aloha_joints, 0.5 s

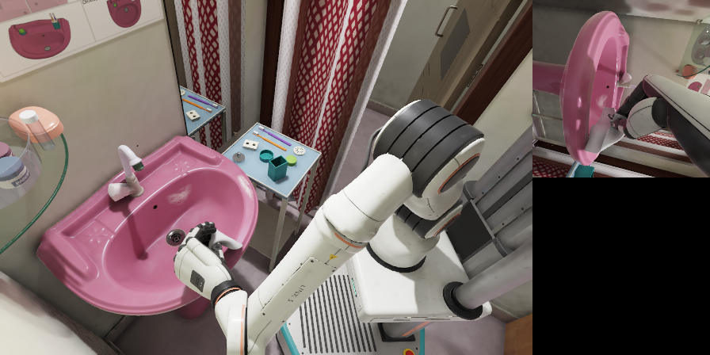R joints -31 31 116 129 -89 -74, 561 6 872, -15 -86 -49, 97 -23 10, 0, tips 21 54 177, 26 73 179, 5 69 176, -18 69 173, -39 72 155. Torso joints 460. Base. Camera 478 379 1572, -8 -65 -75, -100 4 7
[-0.544, 0.548, 2.016, 2.247, -1.555, -1.300, 0.00, 0.021, 0.054, 0.177, 0.026, 0.073, 0.179, 0.005, 0.069, 0.176, -0.018, 0.069, 0.173, -0.039, 0.072, 0.155, 0.460, 0.000, 0.000, 0.000]

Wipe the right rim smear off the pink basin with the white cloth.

[-0.297, 0.550, 1.890, 2.523, -1.495, -1.299, 0.00, 0.026, 0.090, 0.162, 0.027, 0.051, 0.169, 0.006, 0.063, 0.173, -0.018, 0.069, 0.173, -0.039, 0.072, 0.155, 0.460, 0.000, 0.000, 0.000]
